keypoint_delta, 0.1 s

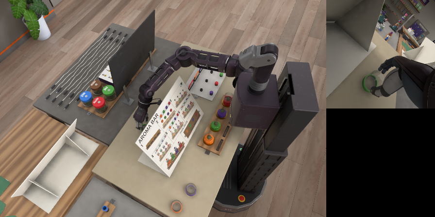R -198 1146 655, 0 100 0, -49 0 -87, 45, tips 13 13 105, 19 70 106, 5 70 105, -9 34 54, -18 33 49. Base. Camera 1201, -7 83 55, 100 8 0

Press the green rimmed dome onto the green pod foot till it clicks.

R501515500490500484508500516t500506498i500496499m500495499r500500500l500500500 B500500500
